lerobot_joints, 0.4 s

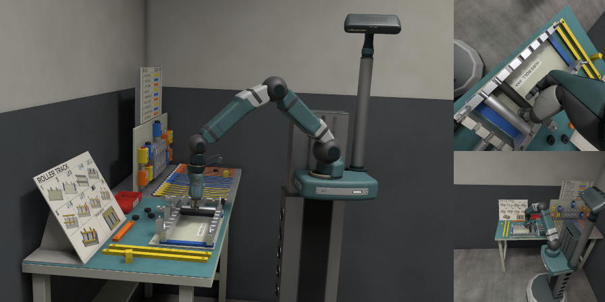R joints 76 39 92 45 -70, 157 -514 82, -59 2 -81, 80 -13 -58, 13, tips 16 27 124, 15 67 126, 6 44 74. Torso joints 645. Base. Camera 1882 -541 628, -98 7 -19, 7 100 4
{"j1.pos": 76.4, "j2.pos": 39.5, "j3.pos": 92.3, "j4.pos": 44.8, "j5.pos": -69.5, "grip.pos": 14, "thumb_x.pos": 15.5, "thumb_y.pos": 27.1, "thumb_z.pos": 124.0, "index_x.pos": 15.2, "index_y.pos": 67.0, "index_z.pos": 125.9, "middle_x.pos": 6.4, "middle_y.pos": 43.7, "middle_z.pos": 74.1, "t1.pos": 644.9, "forward.pos": 0.0, "left.pos": 0.0, "turn_left.pos": 0.0}

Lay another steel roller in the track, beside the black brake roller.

{"j1.pos": 77.3, "j2.pos": 34.6, "j3.pos": 91.6, "j4.pos": 49.1, "j5.pos": -67.4, "grip.pos": 14, "thumb_x.pos": 15.5, "thumb_y.pos": 27.0, "thumb_z.pos": 124.0, "index_x.pos": 15.1, "index_y.pos": 66.7, "index_z.pos": 125.9, "middle_x.pos": 6.3, "middle_y.pos": 43.8, "middle_z.pos": 74.3, "t1.pos": 644.9, "forward.pos": 0.0, "left.pos": 0.0, "turn_left.pos": 0.0}
